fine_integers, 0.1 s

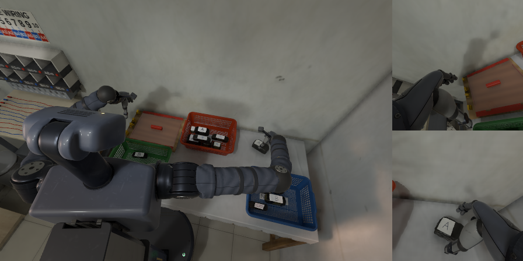R 466 -690 836, 16 21 -96, 78 -63 0, 86, tips 15 -4 125, 24 97 125, 7 97 125, -10 40 66, -21 39 60. L 542 93 1048, 0 0 -100, -100 0 0, 96, tips 15 12 123, 21 -106 124, 4 -106 125, -13 -107 122, -28 -104 102. Base. Camera -150 -250 1780, 60 -2 -80, -1 -100 2
46641,-68982,83561,-27070,-12947,-3632,8597,1476,-390,12456,2405,9701,12533,660,9712,12524,-975,4020,6616,-2110,3881,5985,54165,9324,104801,-22212,22214,4,9600,1505,1197,12309,2111,-10564,12424,402,-10618,12530,-1255,-10691,12154,-2815,-10436,10223,0,0,0

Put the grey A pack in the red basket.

46601,-69027,82990,-27118,-12958,-3621,8593,1464,-416,12451,2402,9720,12530,656,9730,12524,-980,4014,6580,-2084,3874,5990,54159,9344,104831,-22214,22216,1,9600,1502,1196,12309,2112,-10564,12424,402,-10617,12530,-1257,-10691,12154,-2816,-10435,10223,18,-6,3
